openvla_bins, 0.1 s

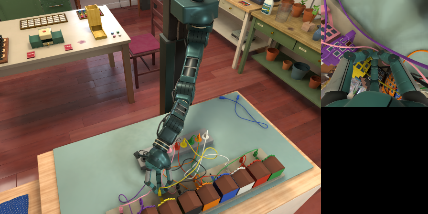R -5 304 854, 3 98 19, 84 -13 52, 1, tips 0 -12 152, 0 0 148, -11 7 152. Base. Camera 1708, 0 -72 -70

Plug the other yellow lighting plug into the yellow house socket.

128 128 128 132 128 128 24 128 128 128 128 128 128 128 128 128 128 128 128
